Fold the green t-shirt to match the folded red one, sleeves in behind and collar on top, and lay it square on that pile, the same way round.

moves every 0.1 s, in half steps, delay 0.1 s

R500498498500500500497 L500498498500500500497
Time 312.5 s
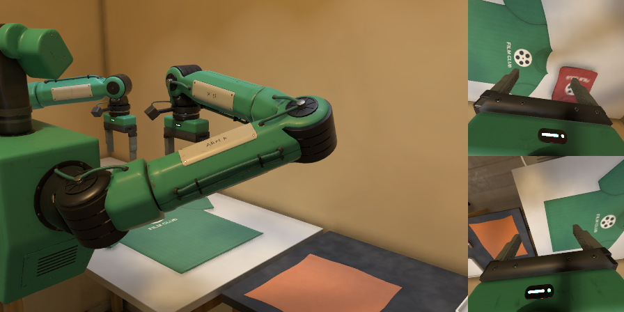C516 R471591537500600499427501568110e531547466 L411605625500600500427500568110e319564633

R505502505500506500500 L504500501500506500500
R515510517502516500495 L511504506500516500494
R524516527502524500500 L516508511500524500500
R527518531502528500496 L518510513500528500496
R529520534500530500500 L520512514500530500500
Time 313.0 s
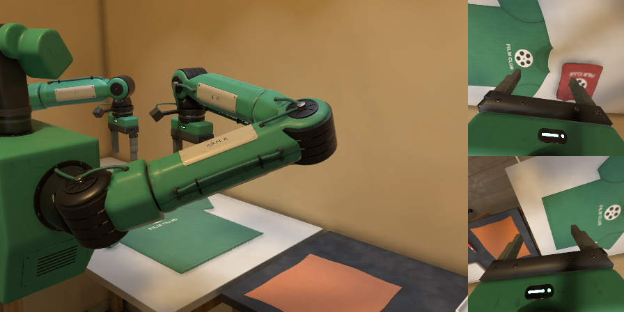C516 R475593541500600500436500577098e531548467 L413607627500600500436500577098e321565633

R529522534500532500495 L520512514502532500495
R530524536502534500500 L522514516502534500500
R532528536502536500495e500506514 L522516516500534500495
R534530539500536500500 L522520516500536500500
R534532539500536498495 L522522516500538500495
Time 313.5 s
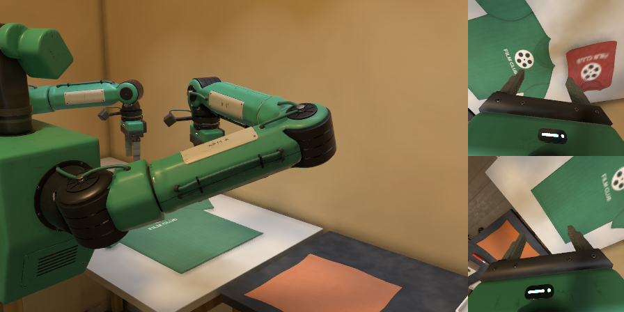C516 R483600551499600500462500592088e531550471 L419611632500600500462500592088e326566635

R532534538502536500500 L522524516500536500500
R532534536502538500495 L522524514500536498495e522506504
R531538534500538500500 L522524514502536498500
R528538535500536498495 L520526514502536500495
R529540534500536498500 L518530513500536500500
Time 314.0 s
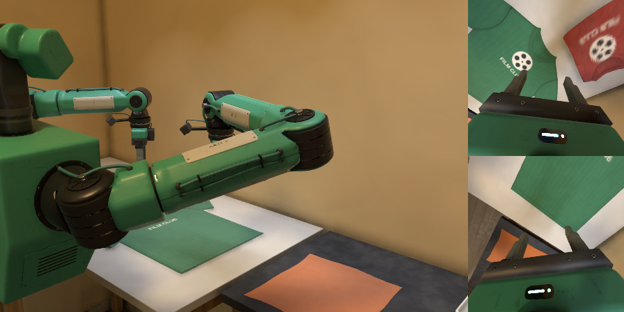C516 R491610561500600499495501600073e531554476 L425618636500600500495500600073e331569636

R527542531502536500495 L518530513500536500495
R525544529502534500500 L516530513500536500500
R524544527502532500496e496512522 L515532509500534500496
R520544526500532500500e496512524 L513534508500532498500
R518544524500530500496e498520522 L513534508502530498496
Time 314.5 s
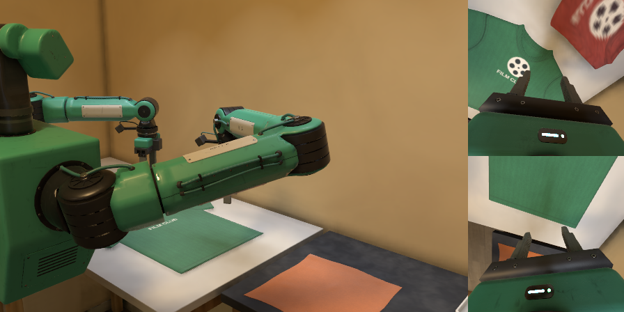C516 R498622569500600500526500597064e531558481 L430627640500600500527501596064e336573637

R517546521500528500500 L511534508502528500500
R519548520502526500497 L511538506500526500497
R517544517502526498500 L511536506500524500500
R514544515500524498497 L509536506500524500497
R512544514500522500500 L508536503500522500500
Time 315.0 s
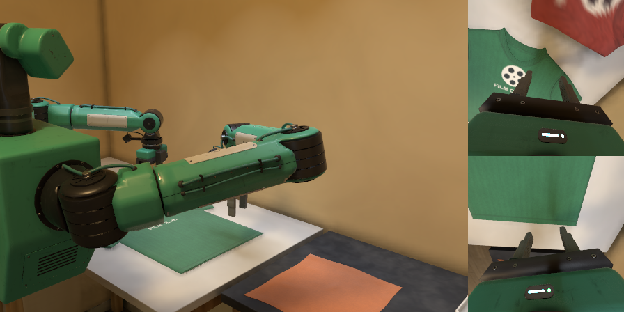C516 R503634575500600500549500587054e530564486 L433637642500600500549500587054e339577638

R510544514500520500500 L506536503500520500497e514510500
R510540512502518500500 L506534503500518498500
R506540509502516500496 L506532503502516498500
R507536507500514500500 L504530503500514500500
R505534505500514500500 L502528500500514500500
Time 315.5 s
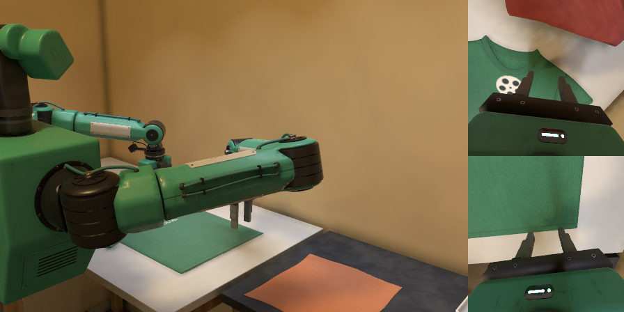C516 R505646578500600500563500578050e530570490 L435646644500600500563500577051e341580638

R504524503 L500520498500510500500
R502508500502504500500 L500508498
hold
hold
R498498498
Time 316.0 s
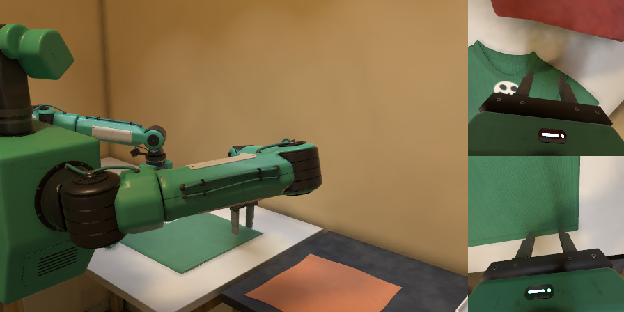C516 R506650579500600500567500574050e530573491 L435650644500600500568500574051e342582638

hold
hold
R499498496 L501496496
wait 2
R498498498 L498496498
hold
L498498498
R500502498 L500504498
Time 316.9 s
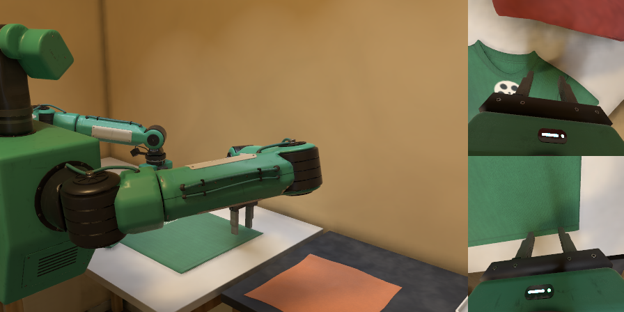C516 R505650579500600500567500574050e530573491 L435650644500600500568500574051e342582638

R500508498 L500508498
R500516500 L500512498
R500520500 L500516498
R500522498 L500520498
R500520498 L500518498
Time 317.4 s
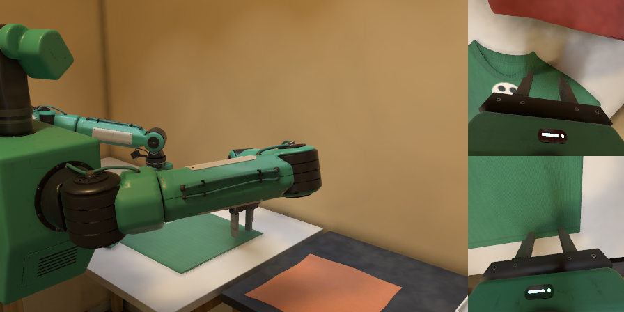C516 R506653579499600500567500574050e530575491 L435652644500600500568500574051e343583638

R500516498e496504511 L500514498
R498510498e496500509 L500508498502500500497
R500504498e497500508 L498508498500500500508
Re499506504 L498506500500500500500e502502500
hold
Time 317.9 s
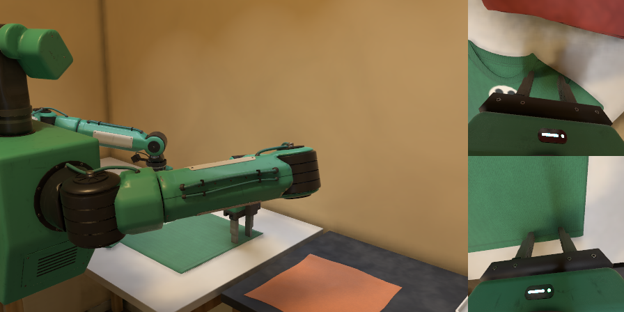C516 R506657579500600500567500574050e529575492 L435655644500600500568500574049e343585638

hold
L498506498
hold
hold
R498502500 L498504498
R498504500 L498502498
hold
R500504498
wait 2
R500504498500500498491 L500502500500500500493
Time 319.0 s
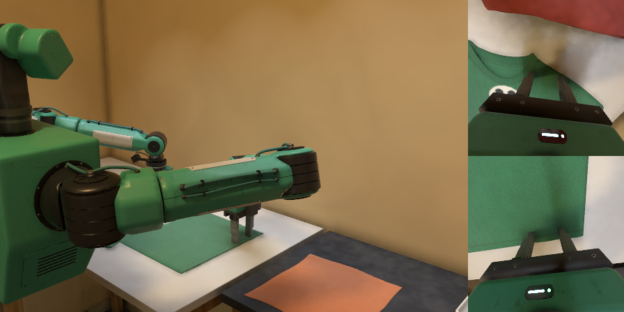C516 R506657579500600500567500574050e529576492 L435655644500600500568500574049e343584638

hold
R498504498500500500500
L498502498
R500504498500500500495 L498502498500500500494
hold
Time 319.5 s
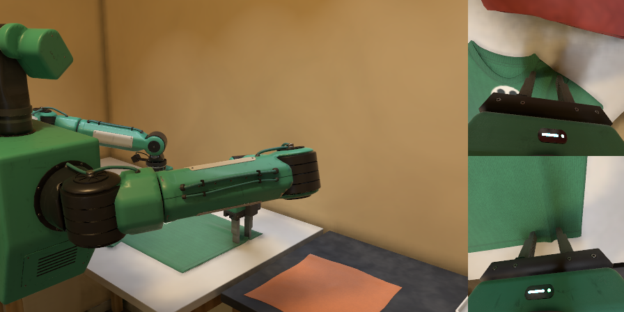C516 R506657579500600500567500574037e529576492 L435655644500600500568500574037e343584638

hold
hold
R500504498500500500494 L498502500500500500493
hold
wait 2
R498504498500500500493 L498502500502500500495
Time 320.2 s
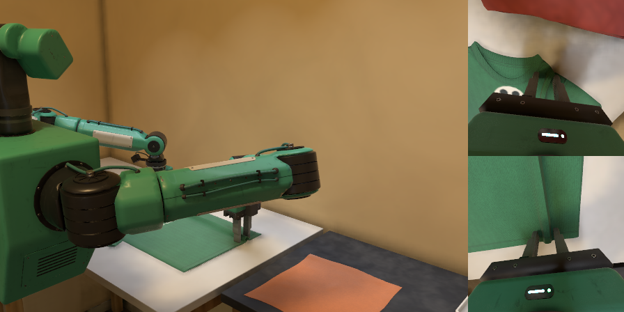C516 R506657579500600500567500574031e529576492 L435655644500600500568500574030e343584638

hold
hold
hold
R500504498500500500495 L500502498500500500493
hold
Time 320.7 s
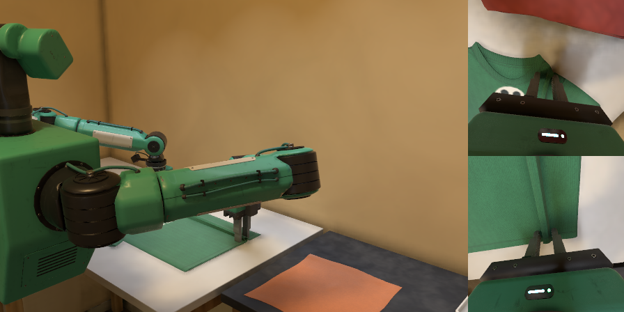C516 R506657579500600500567500574024e529576492 L435655644500600500568500574025e343584638

hold
hold
R500504498500500500493 L498502500500500500494
hold
hold
R498504498
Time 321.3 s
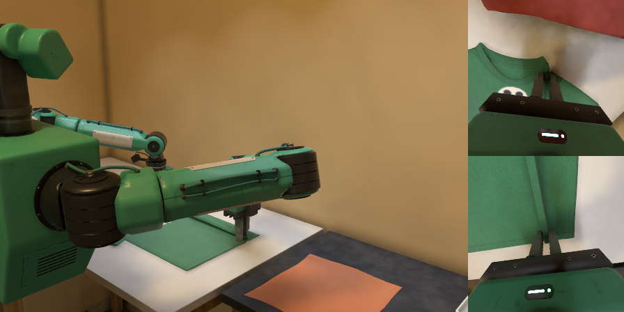C516 R506657579500600500567500574013e529576492 L435655644500600500568500573013e343584638

R498504498500500500495 L500502500500500500495
hold
hold
hold
L498502498502500500495
hold
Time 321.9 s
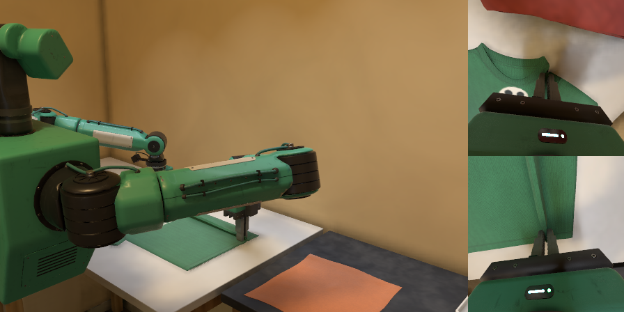C516 R506657579500600500567500574007e529576492 L435655644500600500568500573006e343584638

hold
hold
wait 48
R498500498 L498500500
R498490498e499492504 L498488500e506488501
R500474498500500500495e499476504 L498472500e506472501
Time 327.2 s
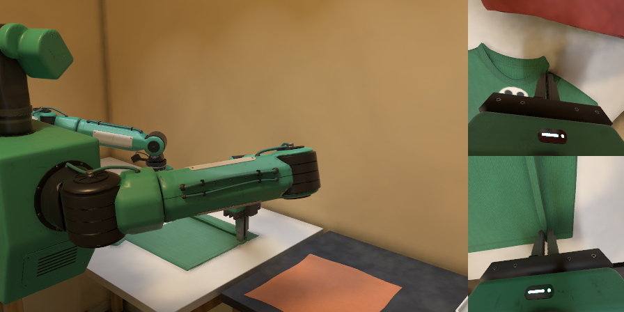C516 R506657579500600500567500574007e529576492 L435655644500600500568500573003e343584638

R500456498e500462502 L498454498e504460501
R498444498e500456502 L499444496e504456501
R498446498e500456502 L500446498e506456501
R500452498e499458504 L500452498e506458499
R500456498e499460504 L500456498e506458499
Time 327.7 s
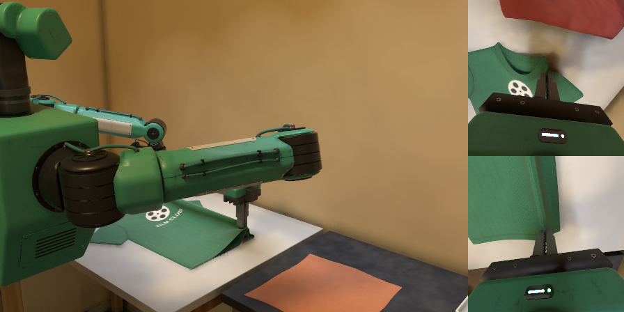C516 R506645579500600500567500574003e529566492 L435643644500600500568500573003e343574638

R500452500e499456504 L500452498e506454501
R498452498e499456504 L498452498e506454501
R498452498e499456504 L498452498e506456501
R498452498e499458504 L498452498e506456501
R500456498e499458504 L500454500e506456499
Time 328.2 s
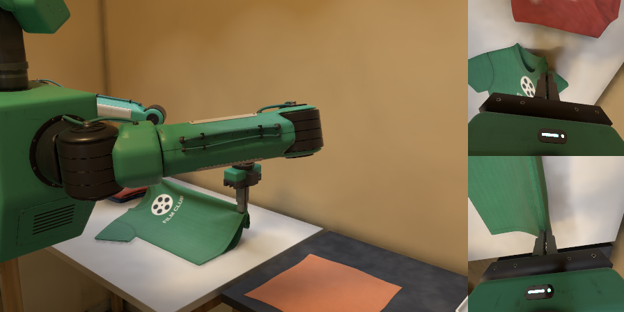C516 R506633579500600500567500574003e529554492 L435631644500600500568500573003e343562638

R500468498e499464506 L498466498e508462499
R500482498 L500482498e510480500
Re499498504 Le506494501
hold
hold
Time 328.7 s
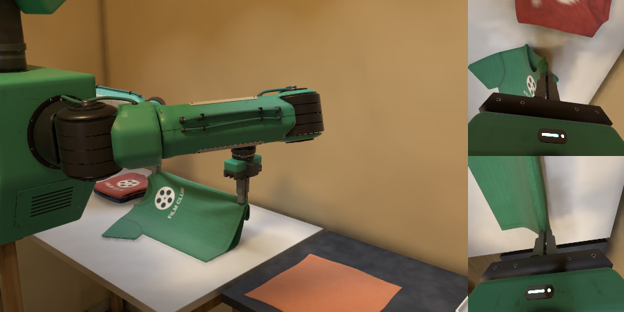C516 R506628579500600500567500574003e529546492 L435626644500600500568500573003e343554638

R498496498 L498494498
hold
hold
hold
hold
hold
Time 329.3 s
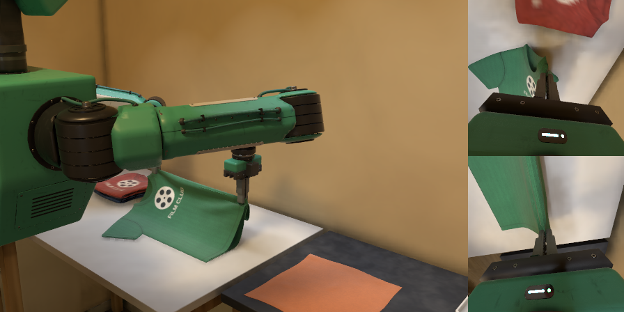C516 R506628579500600500567500574003e529546492 L435626644500600500568500573003e343554638

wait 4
R502488498 L502488500
R504478499502500498500 L504478501502500498500
R506470501 L506470501
R508466501503500496500 L506466501503500496500
R509462504505500497500 L509462504503500496500
R509462504505500497500 L509460504505500497500
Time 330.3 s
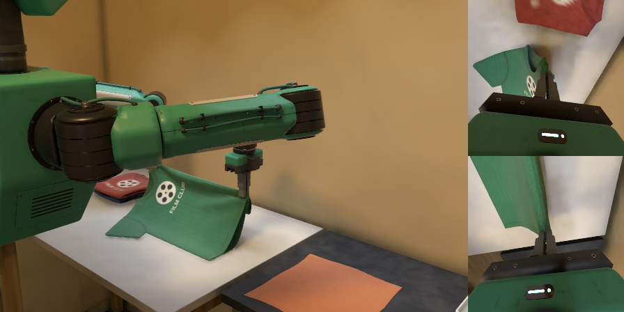C516 R507623580501600501567498574003e529544492 L437620645501600501568498573003e343552638

R511460504505500497500 L513458504505500497500
R513456504505500497500 L513456504505500497500
R513452506505500495500 L515454507505500497500
R515452507505500495500 L517450509505500495500
R517450509505500495500 L517450509505500495500e514476499
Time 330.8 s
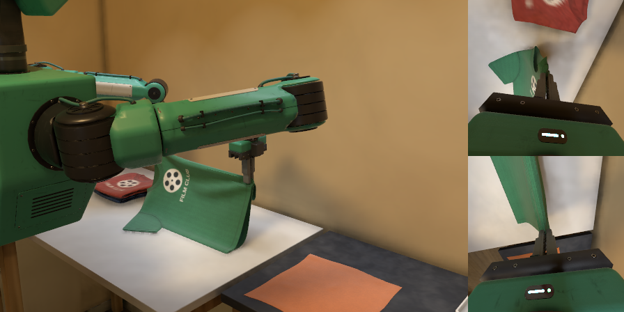C516 R510612582504600505567493574003e530539489 L440610647504600505568493573003e344549638

R519450509505500495500e496474499 L519450509507500495500
R521448510505500493500 L521448510507500495500
R523448510507500493500 L523448510507500493500
R523454510507500493500 L522452512507500493500
R524450512507500493500 L526450515507500493500
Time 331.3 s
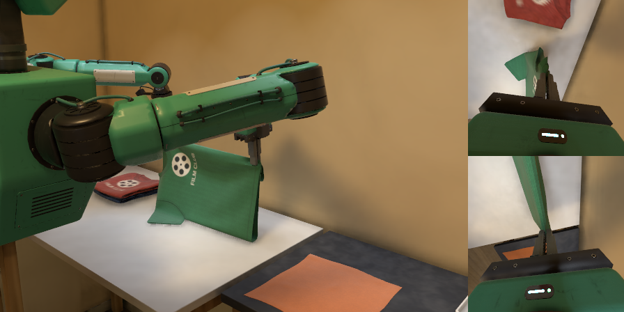C516 R515600585509599510567486573003e529532488 L445597650509599510567486573003e347542637

R526450513507500493500 L526452513507500493500
R528452515507500493500 L528452513510500492500
R530452515510500492500 L530450515510500492500
R530452515510500492500 L531450518510500492500
R532452516510500492500 L531454518510500492500
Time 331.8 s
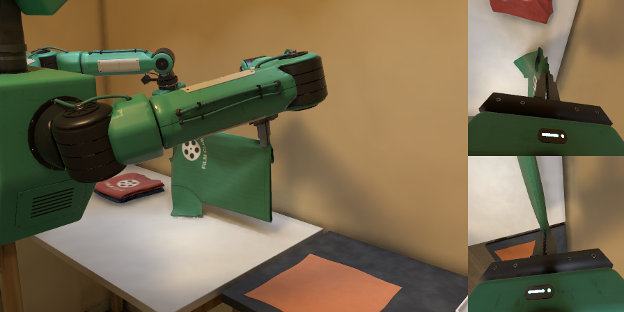C516 R523587589515597517566477572003e528527487 L452585654515597517566477572003e351538637

R533456518510500492500 L533456518510500492500
R533460518510500492500 L533460518510500492500
R533464518508500491500 L533464518510500492500
R531468518508500491500 L531468518507500493500
R527474517507500493500 L527472517507500493500
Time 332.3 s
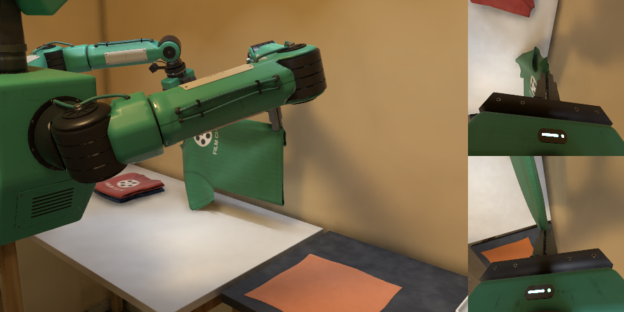C516 R532577595522595524564467570003e527524488 L461575659522594524564467569003e357534636

R526478515507500493500 L526478515507500493500
R524484512507500493500 L524482514507500493500
R524486512507500495500 L524486512507500495500
R522488512507500495500e496500513 L520488514507500495500
R520488512e494496513 L518490511505500495500
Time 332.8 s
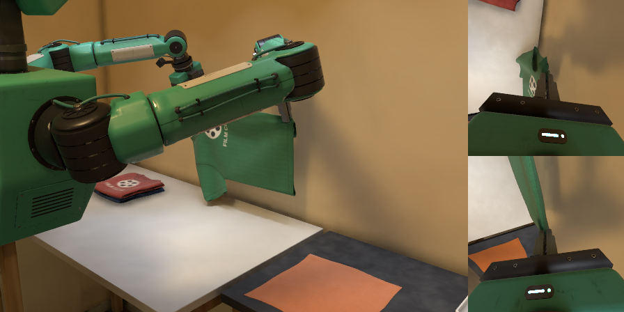C516 R539572599527592529562460568003e527523489 L469570664527592529562460567003e362533635

R514490511505500495500 L516490511505500495500
R512492510 L515492509
R513496508505500497500 L513494508505500497500
R513496506 L511496506
R509496504503500496500 L509496506503500496500
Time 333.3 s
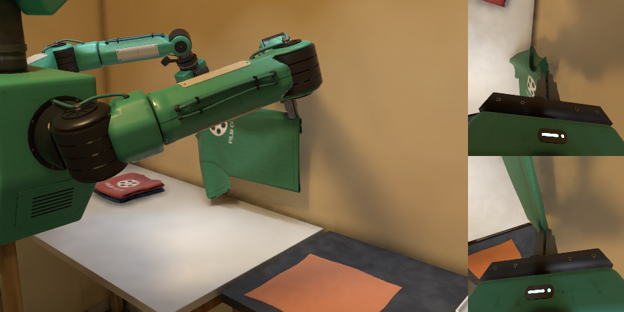C516 R543570603529590533560456566003e526523490 L473568667530590533561456566003e365533634

R504496501 Le511498498
hold
R498498498
hold
hold
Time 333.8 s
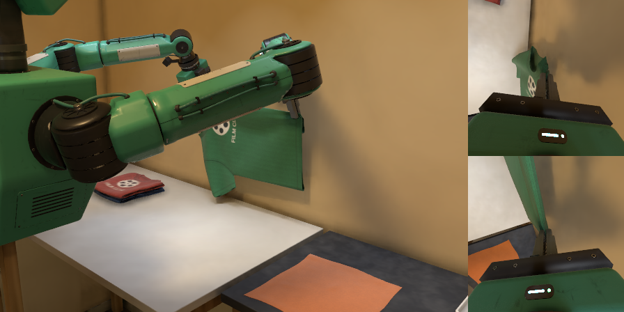C516 R545570603531589534560454566003e526523491 L474568668531589533560454566003e366532634

hold
hold
hold
hold
hold
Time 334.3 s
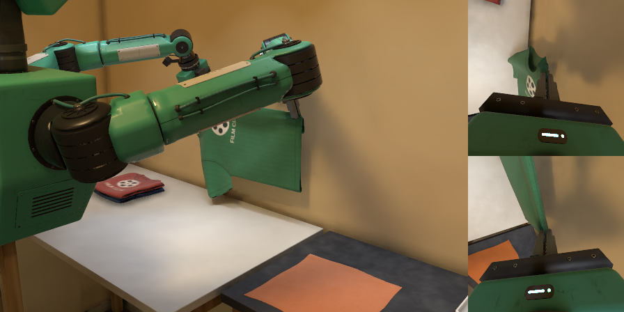C516 R545570604531589534560454566003e526523491 L475568668531589533560454566003e366532634

hold
hold
hold
hold
hold
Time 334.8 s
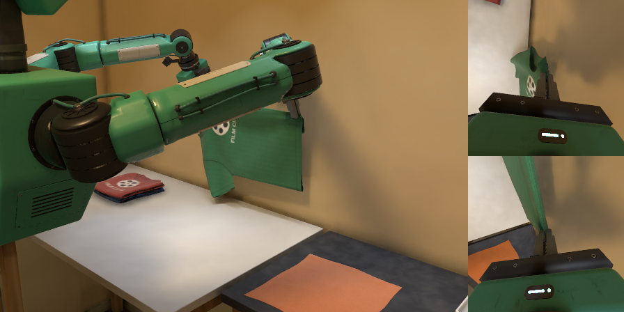C516 R545570604531589534560455566003e526523491 L475568668531589533560454565003e366532634

hold
hold
hold
hold
hold
R498508498 L498508498
